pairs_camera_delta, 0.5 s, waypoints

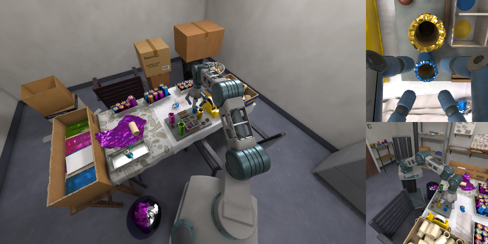R 92 -134 902, 0 60 80, -97 -21 16, 55, tips 0 -37 157, 37 0 157, 0 37 157, -37 0 158. Base. Head 19 54. Camera 765, 0 -58 -81

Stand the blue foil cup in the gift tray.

position x=+1 y=+19 z=+26 rotation rx=+0.5 ry=+0.0 rz=+0.0 grip=-1 thumb thumb_x=+0 thumb_y=+1 thumb_z=+0 index index_x=+0 index_y=+0 index_z=+0 middle middle_x=+0 middle_y=+0 middle_z=-1 ring ring_x=+0 ring_y=+0 ring_z=+0 | base forward=+0 left=+0 turn_left=+0.0
